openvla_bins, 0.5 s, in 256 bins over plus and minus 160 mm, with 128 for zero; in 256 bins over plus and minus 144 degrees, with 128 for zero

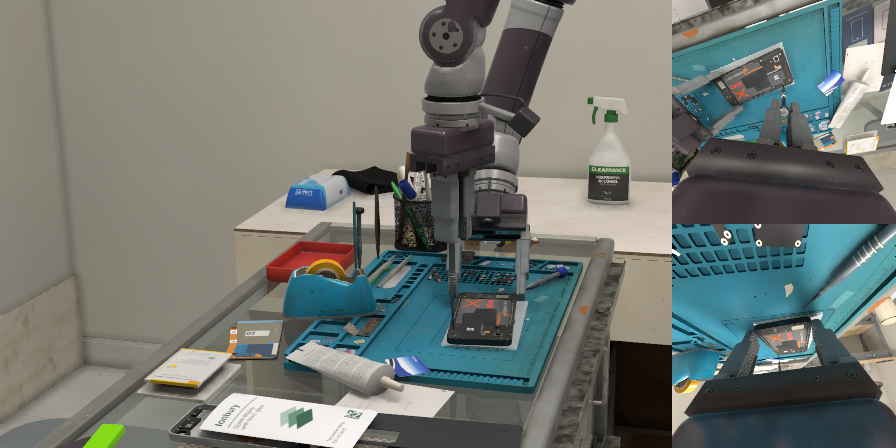R 193 82 1429, -9 93 -36, 98 2 -19, 74. L 134 6 1285, 3 97 26, -69 21 -69, 14. Base. Camera 486, -3 -96 -26

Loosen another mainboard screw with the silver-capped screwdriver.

128 128 128 128 128 128 184 127 127 128 126 77 114 0 128 128 128
